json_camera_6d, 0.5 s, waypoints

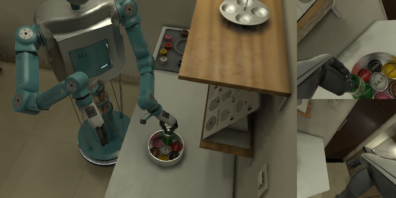R -194 128 1092, 2 63 78, 47 68 -56, 96, tips 15 -12 123, 21 106 124, 4 106 125. L 102 159 1408, 7 63 77, -97 -13 19, 8, tips 16 -35 124, 22 -58 125, 5 -57 125. Base. Camera 1319, -2 -63 -78
{"right": {"position": [-0.194, 0.128, 1.092], "rotation": [0.882, -0.377, 0.283, 0.471, 0.682, -0.559], "gripper": 0.096, "thumb": [0.015, -0.012, 0.123], "index": [0.021, 0.106, 0.124], "middle": [0.004, 0.106, 0.125]}, "left": {"position": [0.102, 0.159, 1.408], "rotation": [-0.221, 0.763, -0.608, -0.973, -0.128, 0.193], "gripper": 0.008, "thumb": [0.016, -0.035, 0.124], "index": [0.022, -0.058, 0.125], "middle": [0.005, -0.057, 0.125]}, "base": [0.000, 0.000, 0.000]}

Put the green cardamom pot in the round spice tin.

{"right": {"position": [-0.195, 0.128, 1.092], "rotation": [0.882, -0.377, 0.283, 0.471, 0.682, -0.559], "gripper": 0.096, "thumb": [0.015, -0.012, 0.123], "index": [0.021, 0.106, 0.124], "middle": [0.004, 0.106, 0.125]}, "left": {"position": [0.103, 0.178, 1.436], "rotation": [-0.221, 0.761, -0.610, -0.973, -0.129, 0.192], "gripper": 0.000, "thumb": [0.018, -0.046, 0.120], "index": [0.021, -0.049, 0.122], "middle": [0.005, -0.053, 0.123]}, "base": [0.000, 0.000, 0.000]}
